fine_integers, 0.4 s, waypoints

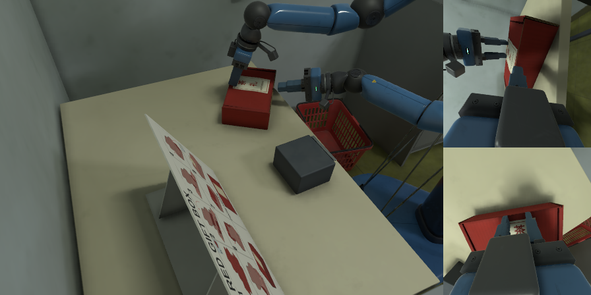R 737 -124 886, 26 -4 -97, -13 -99 0, 36. L 583 -103 871, 96 -14 -24, -24 3 -97, 0. Base. Camera 724 827 1537, 4 -70 -72, -100 -6 0
73688,-12363,88584,30894,-2046,4087,3561,58271,-10286,87104,-13071,14990,-11787,0,0,0,0

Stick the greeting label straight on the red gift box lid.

73305,-12288,88044,30872,-2183,4048,3566,59268,-10385,86469,-13041,15020,-11695,32,-63,-3,0
